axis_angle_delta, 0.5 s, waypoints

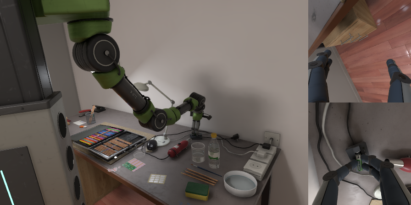R 434 -721 713, 1 13 -99, -78 62 8, 6, tips 0 -13 145, 12 10 147, -12 11 147. L 689 273 690, 48 0 -88, -88 0 -48, 126, tips 0 75 145, 12 -74 147, -12 -74 147. Camera -607 -263 1252, 94 -19 -28, -22 -97 -9

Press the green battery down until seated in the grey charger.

right position: -0.4 0.1 0.0; rotation: 0.03 -0.01 1.00 9.3; gripper: 0.0; thumb: 0.0 0.5 -0.2; index: 0.0 -0.5 -0.2; middle: 0.0 -0.4 -0.2
left position: 0.0 0.0 0.0; rotation: -0.60 -0.76 -0.25 0.1
